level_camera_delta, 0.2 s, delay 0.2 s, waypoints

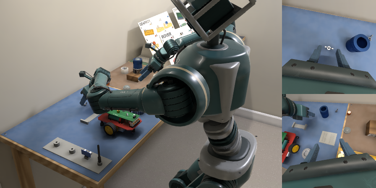R 2 607 1357, -67 74 8, 11 -1 99, 68. L -277 710 1279, -47 81 34, 59 1 80, 48. Base. Camera 745, 0 47 88, 100 0 0

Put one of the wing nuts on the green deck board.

R500500500 L489520509500505500500 B501500500
